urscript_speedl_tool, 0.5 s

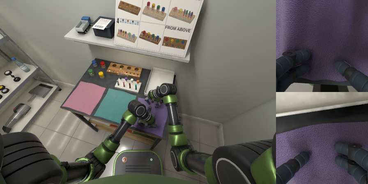R 111 769 384, 3 100 -1, 94 -3 -33, 36, tips 0 -27 145, 12 26 147, -12 26 147. L 54 769 228, -3 100 1, 94 3 -33, 36, tips 0 27 145, 12 -26 147, -12 -26 147. Base. Head 0 57. Camera 787, 0 84 54, 100 0 0

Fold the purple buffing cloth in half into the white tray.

speedl(in_tool([-0.001, -0.001, 0.003, 0.00, 0.00, 0.00]), a=5) # right
rq_move(186) # right
set_thumb([0.000, 0.005, 0.001]) # right
set_index([0.000, -0.006, 0.001]) # right
set_middle([0.000, -0.005, -0.002]) # right
speedl(in_tool([0.000, 0.000, 0.004, 0.00, 0.00, 0.00]), a=5) # left
rq_move(185) # left
set_thumb([0.000, -0.003, 0.000]) # left
set_index([0.000, 0.006, 0.000]) # left
set_middle([0.000, 0.006, 0.000]) # left
set_base([0.000, 0.000, 0.000])
set_head([0.00, 0.00])
